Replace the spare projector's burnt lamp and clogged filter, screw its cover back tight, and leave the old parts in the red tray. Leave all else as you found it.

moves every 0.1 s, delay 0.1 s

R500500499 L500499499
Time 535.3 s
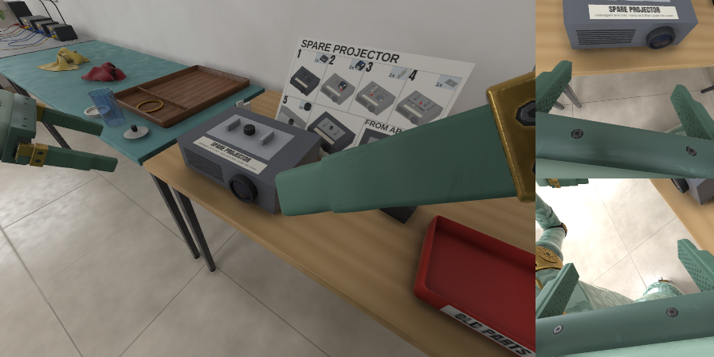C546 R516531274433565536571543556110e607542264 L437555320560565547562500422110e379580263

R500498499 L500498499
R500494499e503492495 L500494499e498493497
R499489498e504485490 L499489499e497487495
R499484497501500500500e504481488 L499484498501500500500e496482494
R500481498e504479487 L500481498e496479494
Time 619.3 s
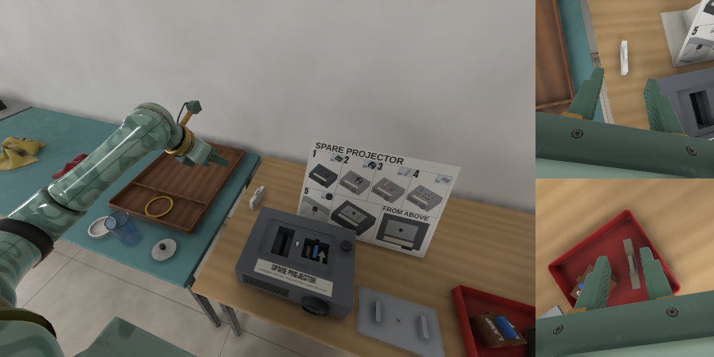C546 R663634273532587539577500436034e637549190 L470603368542577548576499436045e398586292

L524543518497494503500
L523541519497494502500
L523542519497494503500
L523543519497494503500
L523542519497494503500e540511506
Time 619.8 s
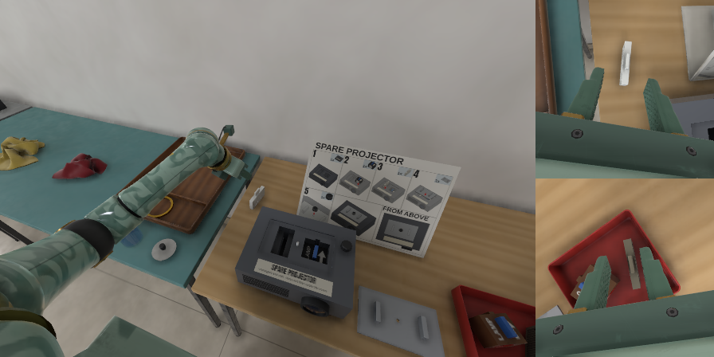C546 R663634273532587539577500436034e637549190 L482627379532583546583499444045e418596298

L522539518498494503500
L518533514498495502500
L512523510499496501500
L507512505500498501500
L502503501
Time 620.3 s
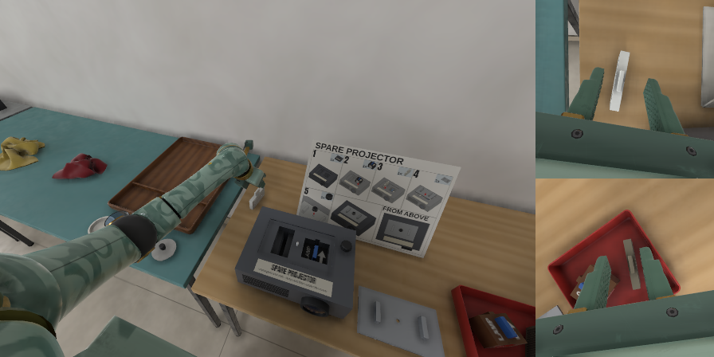C546 R663634273532587539577500436034e637549190 L492645386525586544587500452045e436598302

L500500500
hold
L500501500500500500487
L500508502
L500516503500499500485
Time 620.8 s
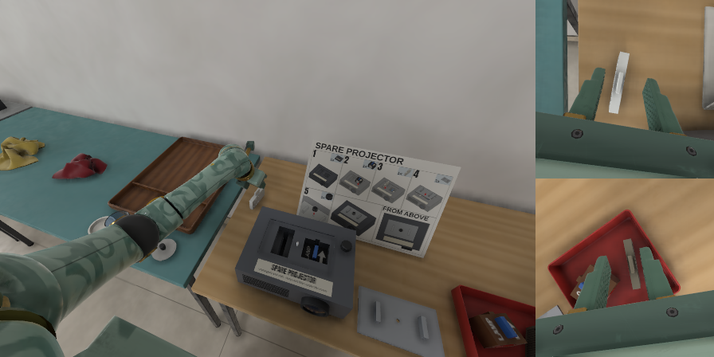C546 R663634273532587539577500436034e637549190 L492645387524586545588500452033e437598303

L500519503
L499518502
L500515500
L500513499
L499508500
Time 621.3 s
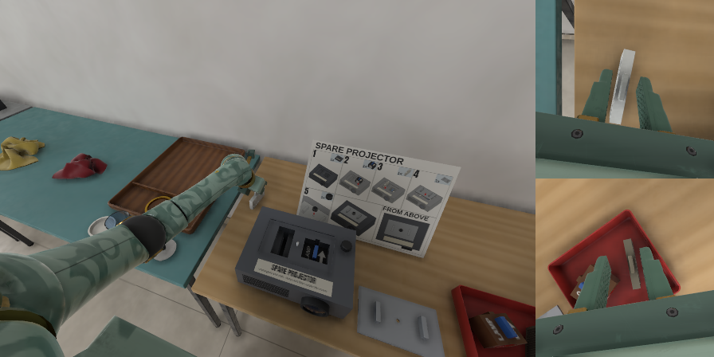C546 R663634273532587539577500436034e637549190 L492655388524586545588500452028e440599303

hold
hold
L500499499500500500472
hold
hold
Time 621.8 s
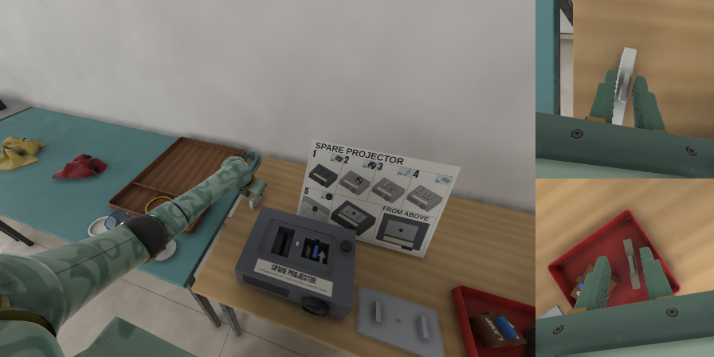C546 R663634273532587539577500436034e637549190 L492657388524586545588500452006e441599302

hold
hold
hold
L500486499
L501472496
L504463487499498499500
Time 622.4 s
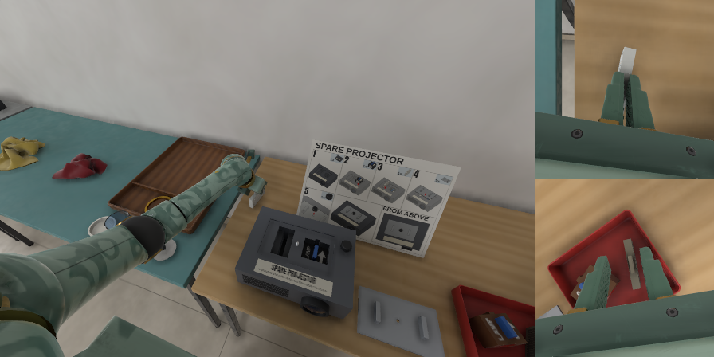C546 R662634273532587539577500436034e637549190 L492652388524586545588501452005e440599302

L509459477499496499500e492506493
L510457473500496500500e496506492
L511458471500496500500e499504495
L512462467499496500500e503505495
L514469462499496500500
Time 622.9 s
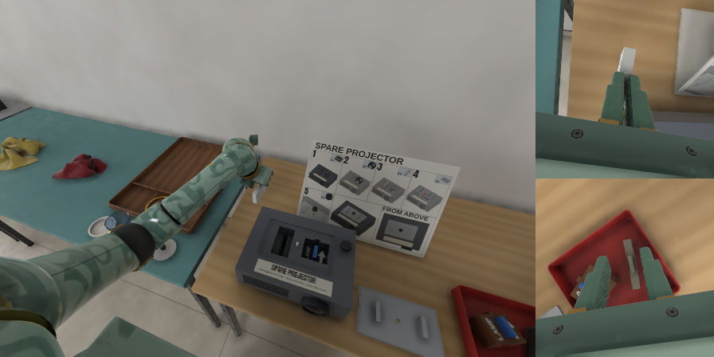C546 R663634273532587539577500436034e637549191 L497630375521586547591500458005e435601299

L517480457499496500500
L518491453499496500500
L518498451499496500500
L519503450499496500500e517519475
L518507452500496500500e518518472
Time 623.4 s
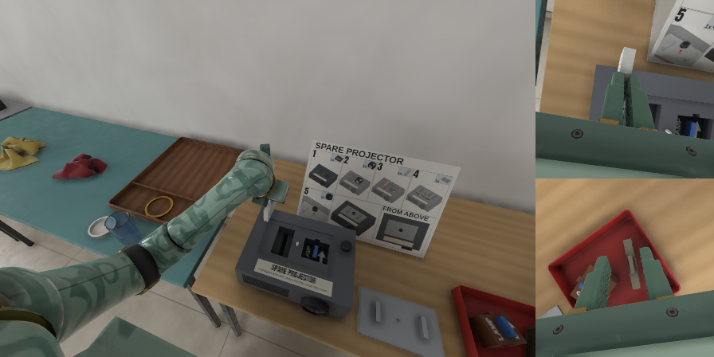C546 R663634273532587539577500436034e637549191 L506623350518586548594500465005e440608292

L517509454500496500500
L514508462499497500500
L510507473499498500500
L506504485
hold
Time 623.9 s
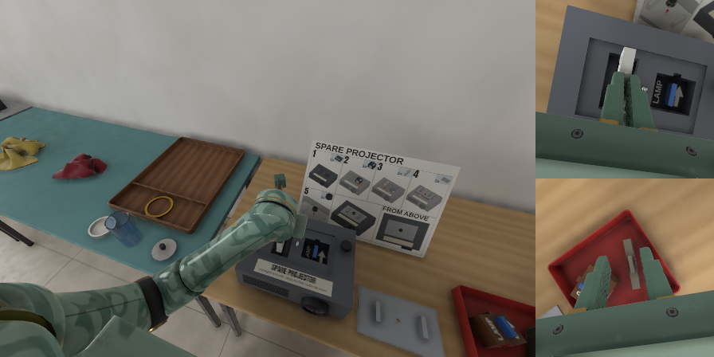C546 R663634273532587539577500436034e637549191 L514628331515586548596500471005e447615279

L500500499
hold
L499501500
L499506503
L499511506
L499511505
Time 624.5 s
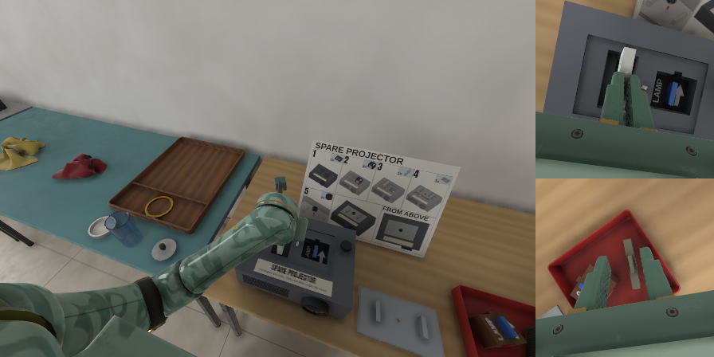C546 R662634273532587539577500436034e637549191 L514630331515587548596500471005e447615278

L499509502
L499508500
L500508499
hold
hold
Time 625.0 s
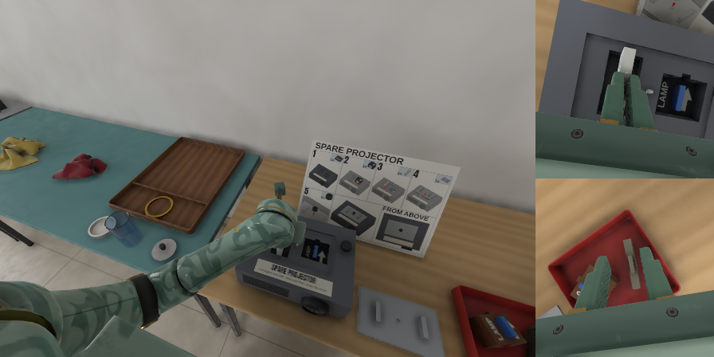C546 R663634273532587539577500436034e637549191 L514635332515586548596500471005e444615280

hold
hold
L499503500
L499507500
L500508500
L500507499
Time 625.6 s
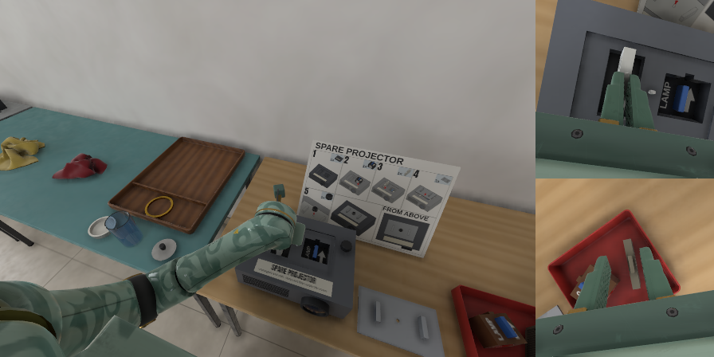C546 R663634273532587539577500436034e637549191 L513637332515586548596500471005e443615280

L500507499
L500507500
hold
L499501499
hold
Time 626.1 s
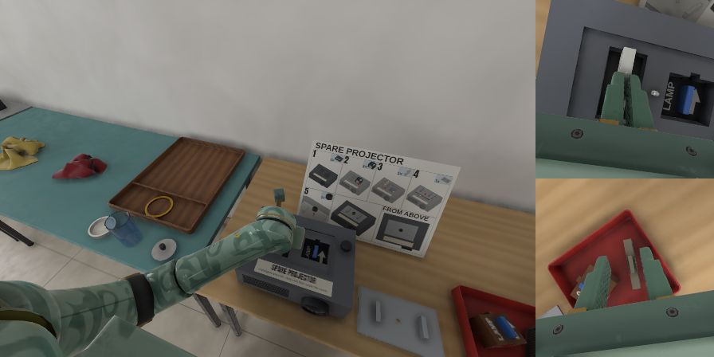C546 R663634273532587539577500436034e637549190 L513640332515586548596500471005e441615280

hold
L500508499
L500517499
L500519499
L499517499
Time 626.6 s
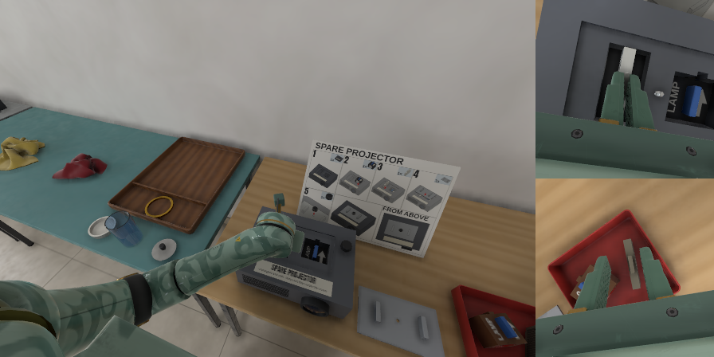C546 R663634273532587539577500436034e637549191 L514645332515586548596500471005e440615280

L499514499
L500510499
L500505499
hold
hold
R486500503500498500504 L499503499500501500514
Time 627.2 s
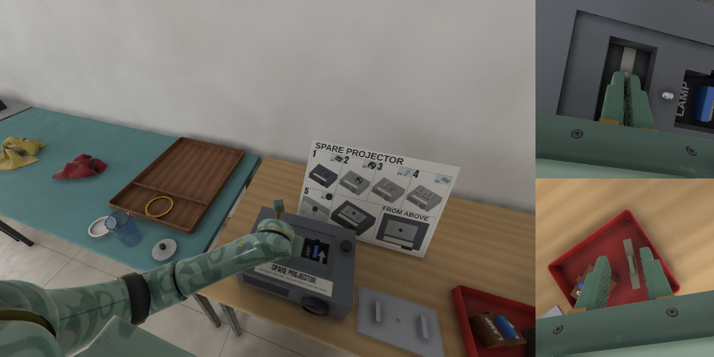C546 R663634273532586539577500436034e637549191 L514650332515586549596500471005e439614280

R471500506500496500510 L499502499
R459499508499494501500 L499490500
R451499509499493501500 L499476501
R448500509499492500500 L497469506
R448501509499492501500 L492468513500502500500e503497506
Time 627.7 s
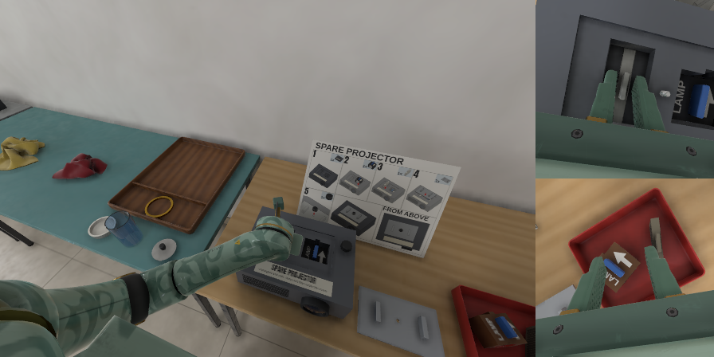C546 R646634276528587541582500443044e637550191 L513645332515586548595500470019e439614280

R448504510499492501500 L486472523499504500500
R449509510499491501500 L480476531499505500500
R453519509499491501500e499522520 L477477535500506501500
R459529507499492501500 L477477534500507501500
R464535507499492500500 L478477534500507500500
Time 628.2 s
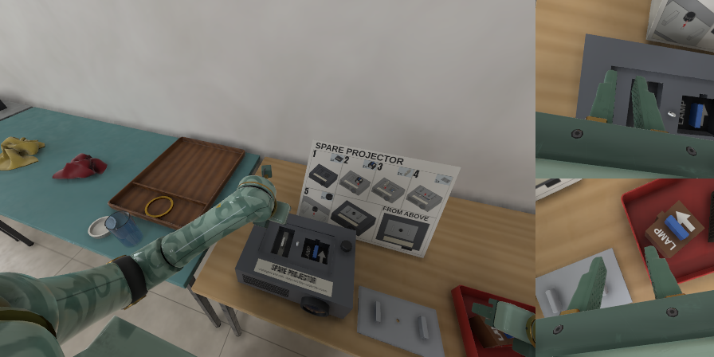C546 R618638281520588543590500457044e637560199 L505630345519586547593500463019e435609288

R467537505499492500500 L478478534500506500500
R473532503499493501500 L478478534500506500500
R481523502499495501500 L479478532500506500500e490484515
R490512501 L482482526500504500500
R496504500 L487487519501503500500
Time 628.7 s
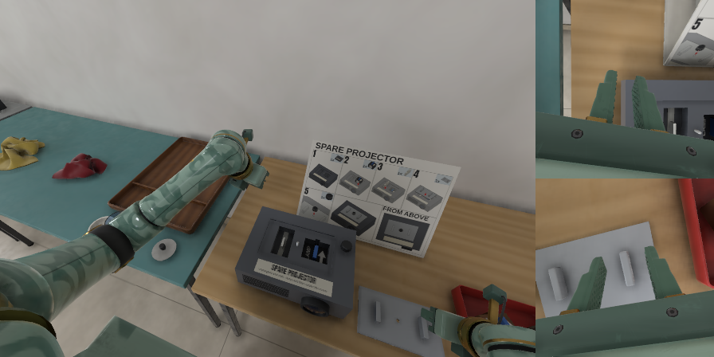C546 R602655283514589543595500469044e633574208 L493618363525587543587500451019e427599299

L494492510
hold
hold
hold
R500507496500499499489
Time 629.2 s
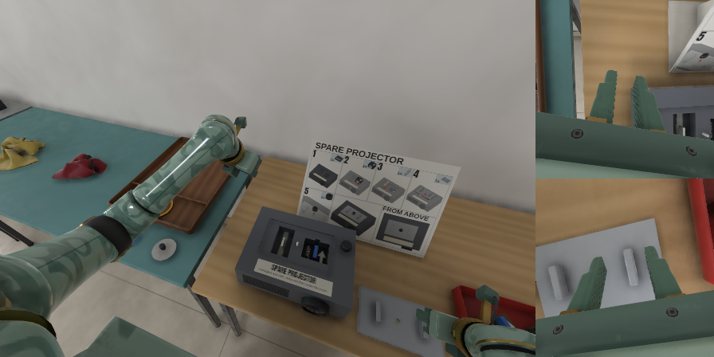C546 R601657284513589543595501470044e633575208 L489614369526586543586500449019e425596301

R500515493
R500518495
R500517498
R500516499 L499500500
R499514499
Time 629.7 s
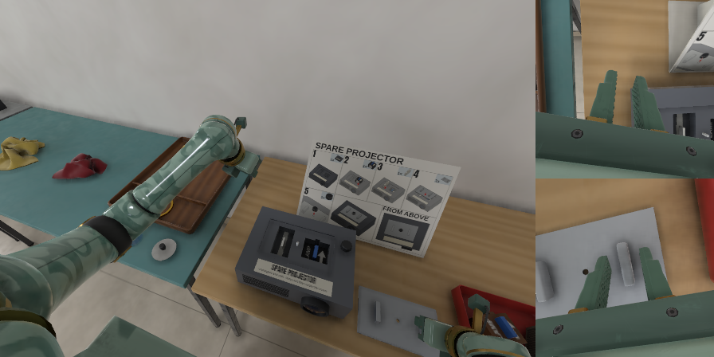C546 R601665282514589544595500470033e631578208 L489614369526586543586500449019e425597301

R500508499
hold
R500500500
R500500500501500500467
hold
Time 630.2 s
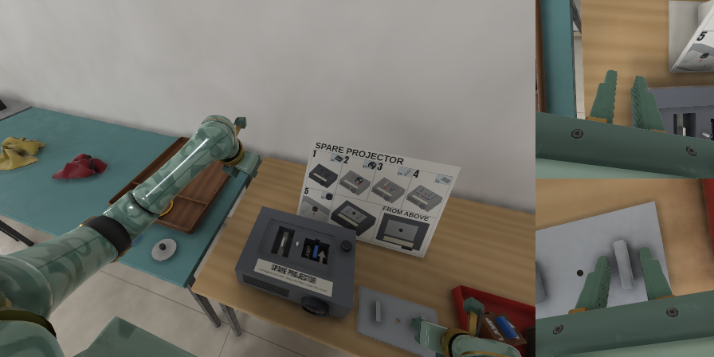C546 R601668282514589544596500470030e630580209 L489614369526586543586500449019e425597301

hold
hold
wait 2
R500486500
R500471500
R500460501
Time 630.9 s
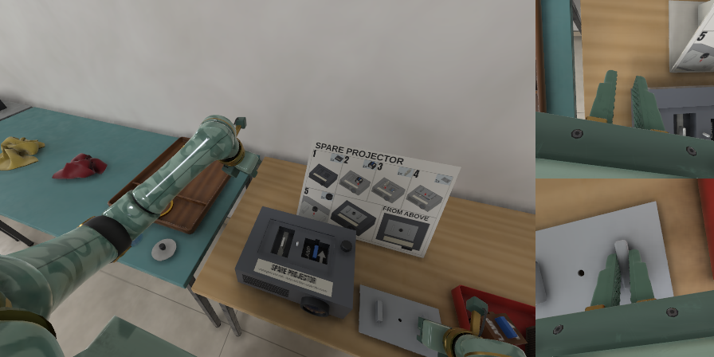C546 R601664281514589544595500470011e631579208 L489614369526586543586500449019e425597301

R501453503
R504451508
R507451513
R507454519
R503458524
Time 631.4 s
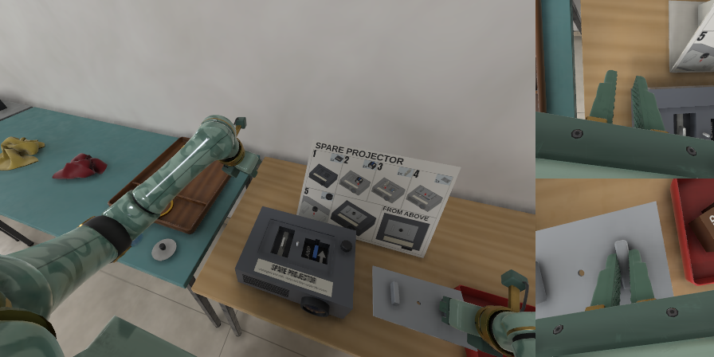C546 R603639286514589544596500471011e635567206 L489614369526586543586500449019e425597301

R486469526
R468481526
R457490524e489518544
R453497521
R453500519500500501500
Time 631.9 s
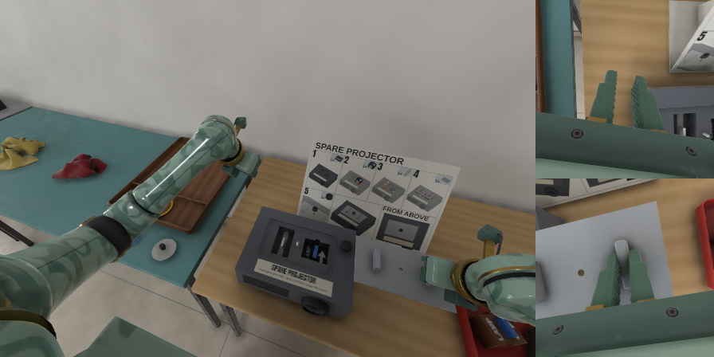C546 R590627299514589544596499470011e633570221 L489615369526586543586500449019e425597301

R452500518
R452499517
R451499517
R452499519
R454499522
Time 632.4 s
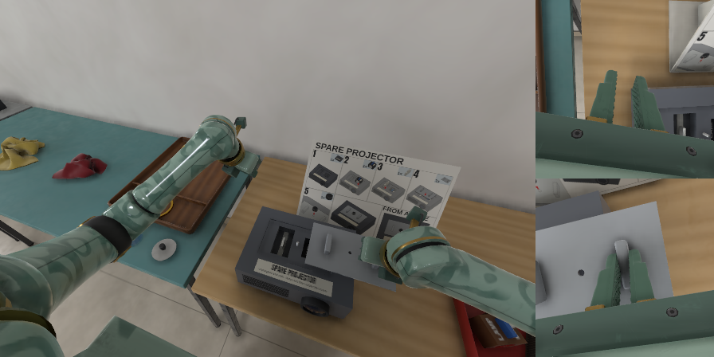C546 R563627309514589544595500470011e619580245 L489614369526586543586500449019e425596301

R455499524
R457500525
R461507525
R466515522
R480520513
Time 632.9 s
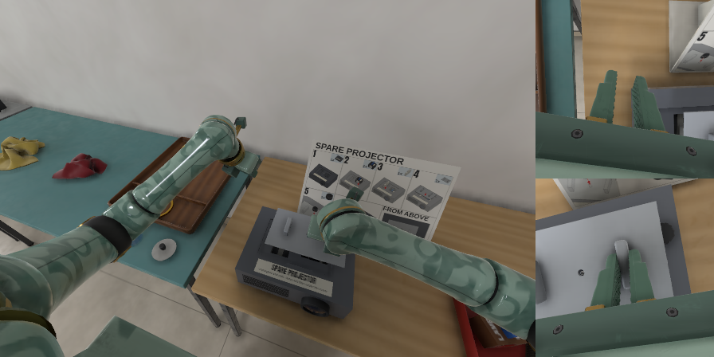C546 R540630323514589544595499470011e598584264 L489615369526586543586500449019e425596301

R494522504
R501515499
hold
hold
hold
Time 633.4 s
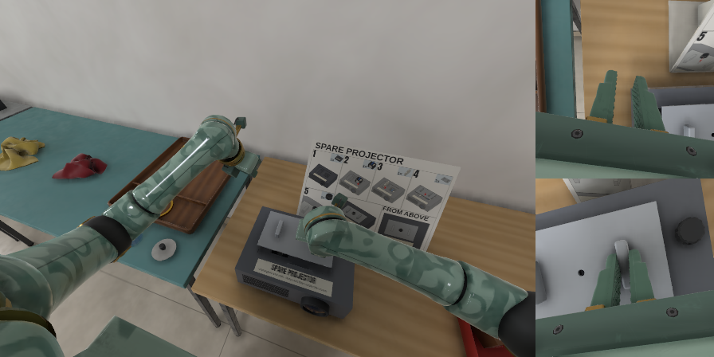C546 R537637325514589544596500471011e592588265 L489614369526586543586500449019e425596301

R500504495499500500500
R500508492498500500500
R500509494498500500500
R500508497498500500500
R500504499
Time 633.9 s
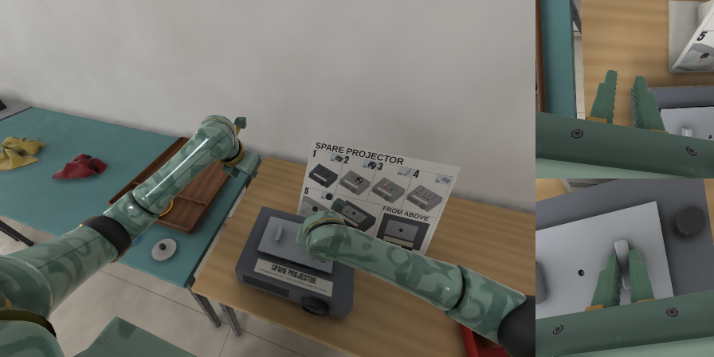C546 R537641322514590542596499471011e592589264 L489614369526586543586500449019e425596301

hold
hold
R501502499499500499500
R501504499498500499500
R499502500
R498501502
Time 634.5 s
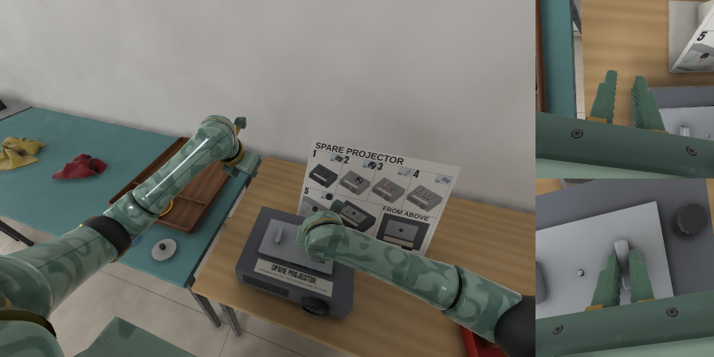C546 R537642322515591540596497471011e591589264 L489615369526586543586500449019e425596301

R499501501501500500500
R500502500502500501500
R500504500503500501500
R500503500503500500500
R500502499502500500500
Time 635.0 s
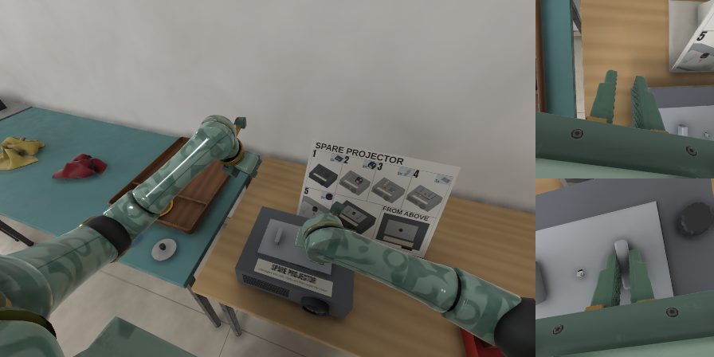C546 R537644323514590542596499471011e591590263 L489614369526586543586500449019e425597301

R501502499
hold
hold
hold
R500501499499500500521
hold
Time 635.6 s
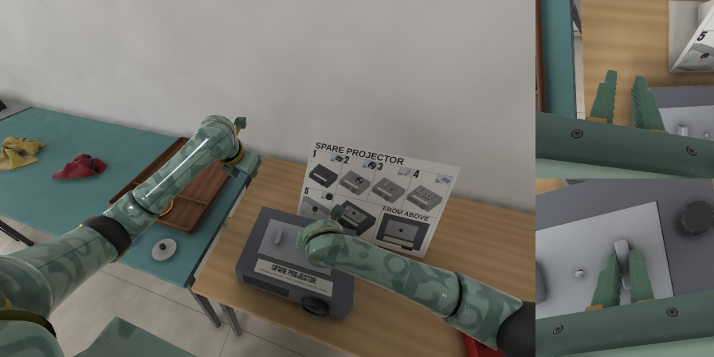C546 R537644322514589544596500471011e592590263 L489615369526586543586500449019e425597301

hold
hold
R500493500
R500480500
R505475500497498501500
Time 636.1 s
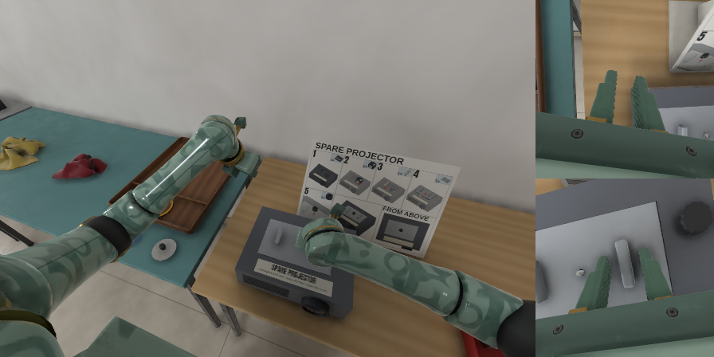C546 R537642322514589544596500471032e592590263 L489614369526586543586500449019e425597301

R512481499492494501503
R517488500488491501505
R519494500486490502500
R519496500486489502503
R520496500486489502500
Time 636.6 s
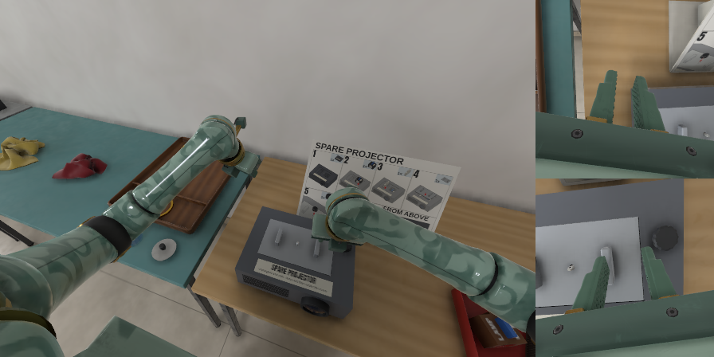C546 R545635322507596528599497485040e598583264 L489614369526586543586500449019e425596301

R520496500486489502503
R520496500486490502500
R518496499487491502500
R514496499490493501500
R509497500494495501500
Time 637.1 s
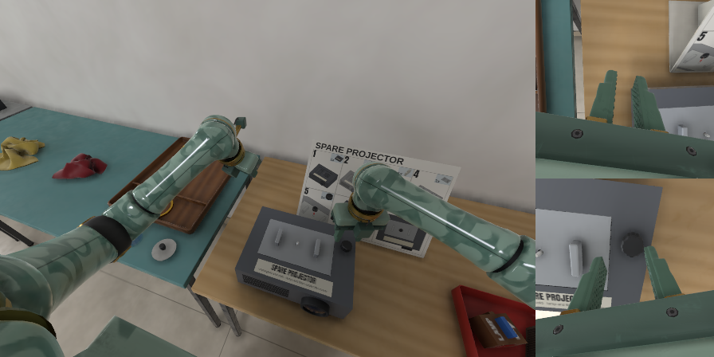C546 R555633323500600503600499505043e602577266 L489615369526586543586500449019e425596301

hold
R501500499500500500503
R500500499500500499500
hold
hold
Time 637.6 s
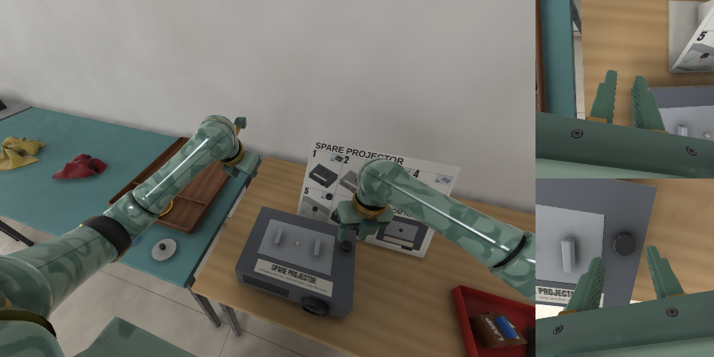C546 R557633323500600500600500509046e602576267 L489614369526586543586500449019e425597301

hold
R500509500500500500496
R500519500
R500521500
R500518500
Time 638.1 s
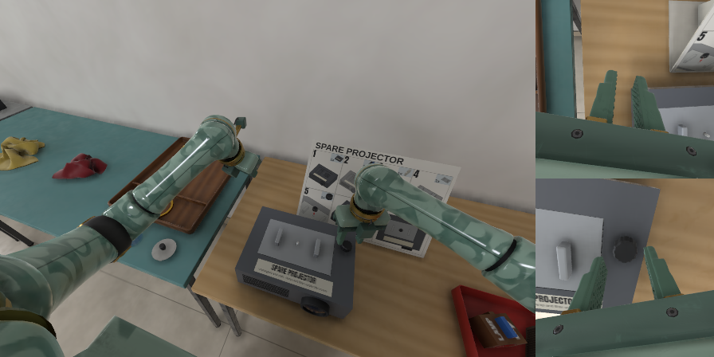C546 R557638323500600499600500509042e601578266 L489614369526586543586500449019e425596301

R500517500
R500515499
R500508499
hold
R500500500
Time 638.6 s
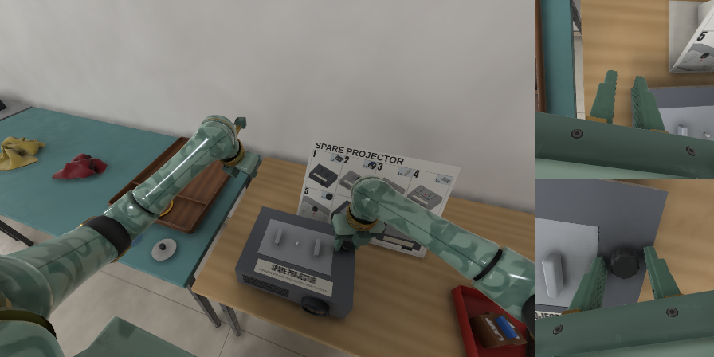C546 R557645323500600500600500509042e598582265 L489614369526586543586500449019e425596301

R500500500501500500460
R500500500501500500460
R500499499500500500463
R500499499
hold
hold
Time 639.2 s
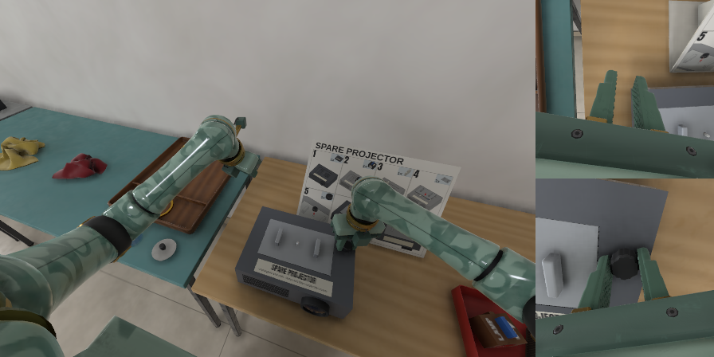C546 R557645323500600500600500509029e599582265 L489614369526586543586500449019e425596301

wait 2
R499488500
R496476500
R481475501500498500500
R466480502500495500500
R457487503500494500500
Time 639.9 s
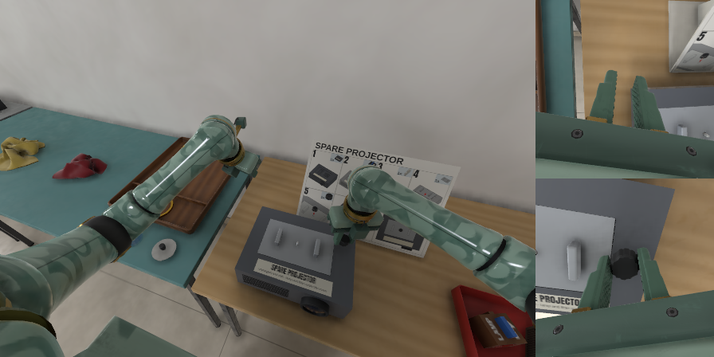C546 R551637323500600501599500511029e598579267 L489614369526586543586500449019e425597301

R454495503499494500500
R455504503500494500500
R459511503501495500500
R468513502501496500500
R477512501500497501500
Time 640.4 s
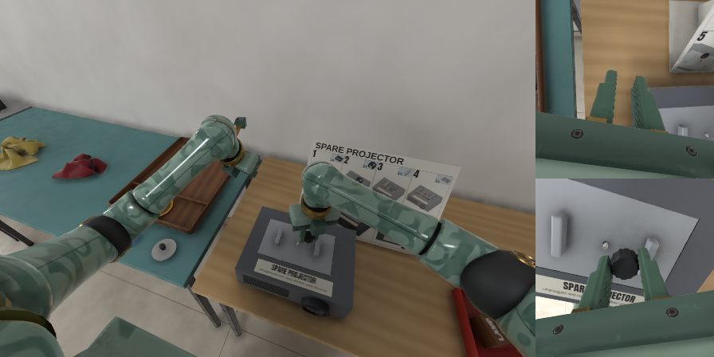C546 R528638325500600500598500522029e582578275 L489615369526586543586500449019e425596301

R488507500500498501500
hold
hold
hold
R500506500
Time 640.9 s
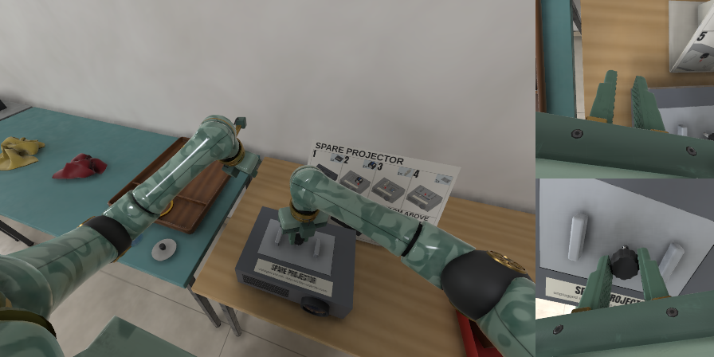C546 R523640325500600500597500524029e576580276 L489614369526586543586500449019e425597301

R501511501
R501512501
R500510500
R500505499
R500504499
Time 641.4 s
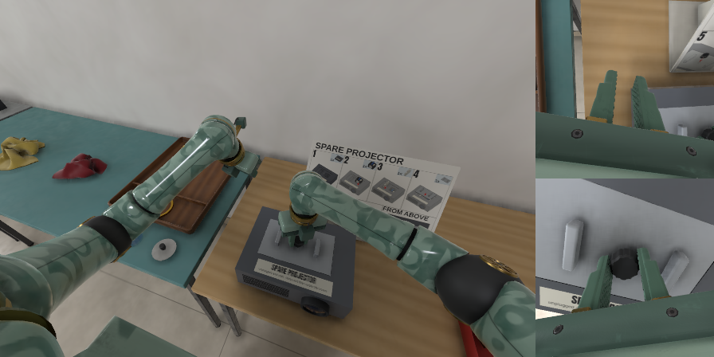C546 R523644326500600500597500524029e574582275 L489614369526586544586500449019e425597301

hold
hold
R500504499500522500500
R500504499500545500500
R500504499500552500500
R500504499500552500500
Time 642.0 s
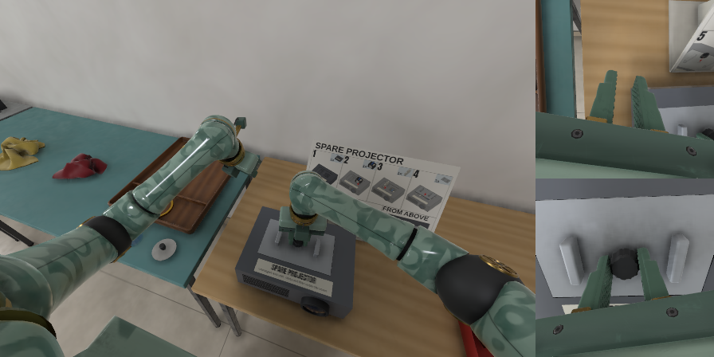C546 R523644326500600500598500481029e574582275 L489614369526586543586500449019e425597301

R500504499500553500500
R500504499500553501500
R499504499500553501500
R499504499500553501500
R499504500500552501500
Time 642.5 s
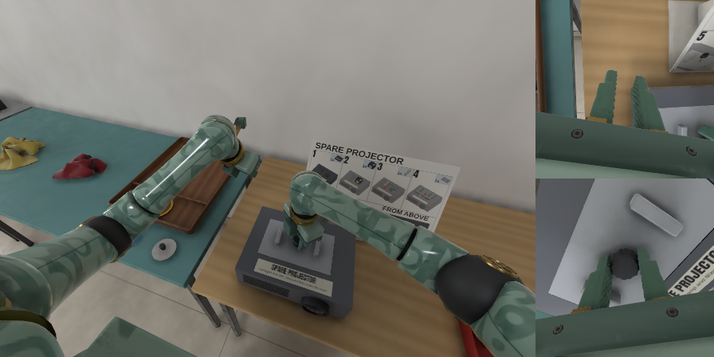C546 R524644326500600500537500407029e574582275 L489614369526586544586500449019e425597301

R499504500500553500500
R499504500500553500500
R499504500500554501500
R499504500501552501500
R499504501501553501500
